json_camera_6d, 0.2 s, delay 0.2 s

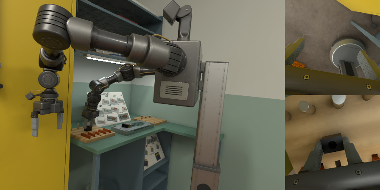R -376 215 1258, -24 95 20, 58 -2 81, 42. L -392 144 753, -8 99 9, 33 -6 94, 110. Base. Camera 409, 8 -99 -9
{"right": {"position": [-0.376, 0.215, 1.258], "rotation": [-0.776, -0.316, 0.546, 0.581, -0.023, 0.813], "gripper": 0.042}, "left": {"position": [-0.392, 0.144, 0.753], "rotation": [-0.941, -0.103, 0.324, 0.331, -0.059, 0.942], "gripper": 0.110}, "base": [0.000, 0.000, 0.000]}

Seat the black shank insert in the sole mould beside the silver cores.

{"right": {"position": [-0.344, 0.189, 1.275], "rotation": [-0.776, -0.316, 0.545, 0.581, -0.022, 0.814], "gripper": 0.032}, "left": {"position": [-0.392, 0.144, 0.753], "rotation": [-0.941, -0.103, 0.324, 0.331, -0.059, 0.942], "gripper": 0.110}, "base": [0.000, 0.000, 0.000]}
